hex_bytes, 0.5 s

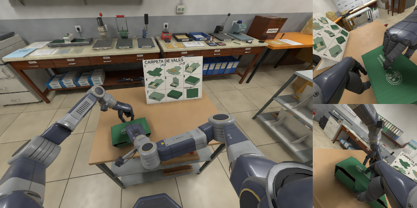R -130 545 314, -21 91 36, -45 -42 79, 42, tips 18 8 125, 15 86 125, 6 44 74, -10 40 66, -22 39 60. L -168 553 415, 9 97 -24, -93 0 -38, 10, tips 15 -29 124, 15 -64 126, 7 -44 74, -10 -40 66, -22 -39 60. Base. Camera 585, 0 70 71, 100 0 0

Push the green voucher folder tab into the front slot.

7F57DD80D6B37FE802C0A80D80F7F58037F47F2800800800800800800800800800800800800800800800E8D800800800800800800800800800800800800800800800800800800
